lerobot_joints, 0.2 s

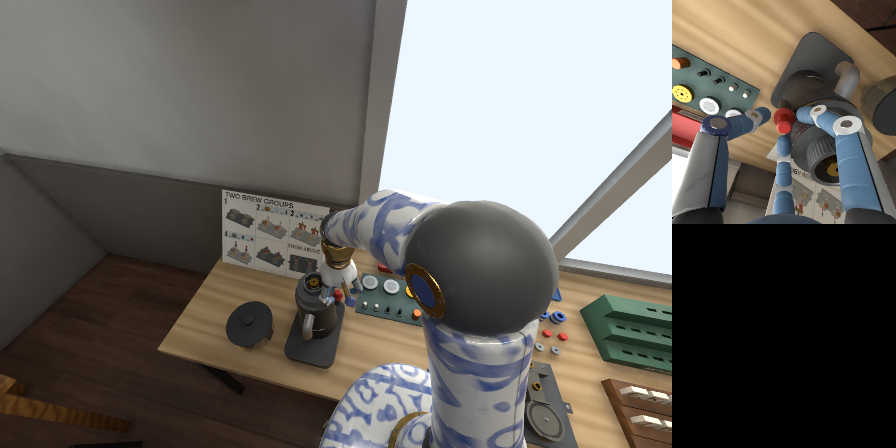R joints -52 16 -13 120 5 44 -54, 350 243 232, 0 0 -100, 0 100 0, 36, tips 0 -26 147, 22 13 147, -22 13 146. Torso joints 578. Base. Camera 19 170 844, 68 16 -71, 23 -97 0
{"j1.pos": -51.9, "j2.pos": 16.4, "j3.pos": -13.3, "j4.pos": 120.3, "j5.pos": 5.1, "j6.pos": 43.8, "j7.pos": -54.5, "grip.pos": 25, "thumb_x.pos": 0.0, "thumb_y.pos": -26.0, "thumb_z.pos": 146.7, "index_x.pos": 22.4, "index_y.pos": 12.6, "index_z.pos": 146.9, "middle_x.pos": -22.3, "middle_y.pos": 12.8, "middle_z.pos": 146.4, "t1.pos": 578.1, "forward.pos": 0.0, "left.pos": 0.0, "turn_left.pos": 0.0}

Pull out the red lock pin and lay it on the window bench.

{"j1.pos": -51.9, "j2.pos": 16.4, "j3.pos": -13.3, "j4.pos": 120.3, "j5.pos": 5.1, "j6.pos": 43.8, "j7.pos": -54.5, "grip.pos": 19, "thumb_x.pos": 0.0, "thumb_y.pos": -21.0, "thumb_z.pos": 146.8, "index_x.pos": 17.4, "index_y.pos": 9.7, "index_z.pos": 146.9, "middle_x.pos": -18.3, "middle_y.pos": 10.8, "middle_z.pos": 146.4, "t1.pos": 578.1, "forward.pos": 0.1, "left.pos": 0.0, "turn_left.pos": 0.0}
